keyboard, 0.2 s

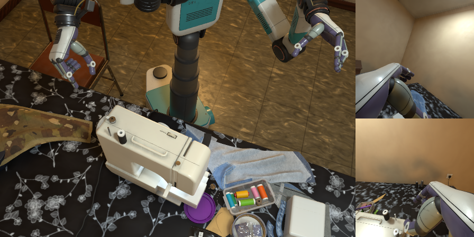R -238 687 547, 45 81 -38, -59 -5 -80, 26, tips 15 16 122, 15 78 123, 7 36 87, -9 32 78, -18 32 71. L 391 634 586, -48 41 -78, -74 29 61, 93, tips 15 10 122, 21 -103 119, 4 -105 123, -13 -106 119, -28 -101 98. Camera 1158, 3 85 52, 100 -3 0

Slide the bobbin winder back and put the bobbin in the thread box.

R> d4 f8 s2 i2 q11 j4 x4 thumb 0 4 0 index 0 1 0
